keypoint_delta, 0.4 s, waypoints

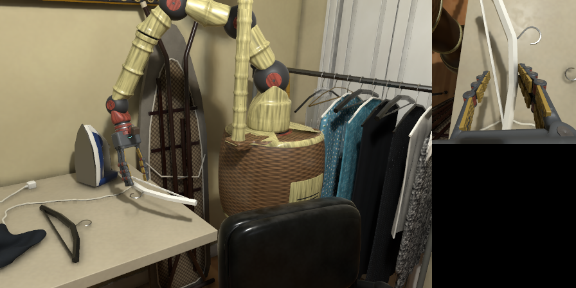R -268 582 1323, 29 91 -31, -71 0 -70, 59. Camera 699, 1 32 95, 100 -4 0

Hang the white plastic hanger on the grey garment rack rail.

R516428561462511570523518551
